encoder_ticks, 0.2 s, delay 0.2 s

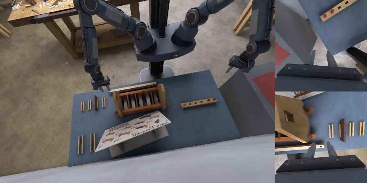R joints 60 25 16 106 -26 31 -28, 358 -496 145, 17 0 -98, 0 -100 0, 38. L joints 24 25 5 105 -29 47 -35, 422 358 191, 0 0 -100, -58 -82 0, 38. Torso joints 589. Base. Camera 794 -241 947, -43 -3 -90, 15 98 -10
2727,2334,2232,3253,1755,2398,1731,38,2316,2335,2105,3240,1716,2586,1652,38,589,0,0,2048

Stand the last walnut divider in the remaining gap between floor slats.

2780,2502,2248,2996,1767,2480,1619,38,2316,2335,2104,3241,1715,2585,1653,38,590,0,0,2048
